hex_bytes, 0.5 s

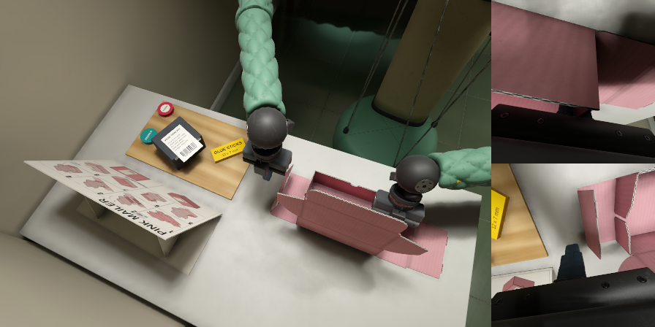R -11 755 344, -3 100 -7, 91 0 -41, 0. L 289 853 205, -19 89 -42, 91 0 -41, 2. Base. Camera 1671, -8 89 45, 100 9 0

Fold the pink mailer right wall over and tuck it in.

83F879BFF6958C9800FFF800800800800800800FF9800800800
